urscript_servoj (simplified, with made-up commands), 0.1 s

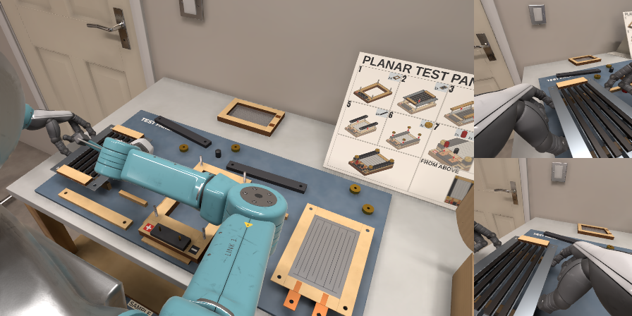R joints 78 -5 -89 90 26 -71 118, 472 208 46, 2 57 -82, 100 -8 -3, 36, tips 13 8 125, 20 86 125, 6 34 78. L joints 60 90 -71 107 109 -27 17, 471 370 45, 2 -57 -82, -100 -8 3, 36, tips 13 -9 124, 20 -86 125, 6 -34 78. Torso joints 267. Base. Camera 64 -313 614, 66 35 -67, 47 -88 0
right: servoj([1.3650, -0.0836, -1.5545, 1.5693, 0.4603, -1.2338, 2.0527])
right: rq_move(158)
right: set_thumb([0.013, 0.008, 0.125])
right: set_index([0.020, 0.086, 0.125])
right: set_middle([0.006, 0.034, 0.078])
left: servoj([1.0463, 1.5652, -1.2381, 1.8729, 1.8990, -0.4649, 0.3028])
left: rq_move(159)
left: set_thumb([0.013, -0.009, 0.124])
left: set_index([0.020, -0.086, 0.125])
left: set_middle([0.006, -0.034, 0.078])
set_torso([0.267])
set_base([0.000, 0.000, 0.0000])

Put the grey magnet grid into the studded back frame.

right: servoj([1.3929, -0.0388, -1.5157, 1.6484, 0.4945, -1.2740, 2.0376])
right: rq_move(160)
right: set_thumb([0.023, 0.009, 0.125])
right: set_index([0.024, 0.086, 0.125])
left: servoj([1.0765, 1.5703, -1.1983, 1.9439, 1.7806, -0.5108, 0.4664])
left: rq_move(157)
left: set_thumb([0.023, -0.008, 0.125])
left: set_index([0.025, -0.085, 0.125])
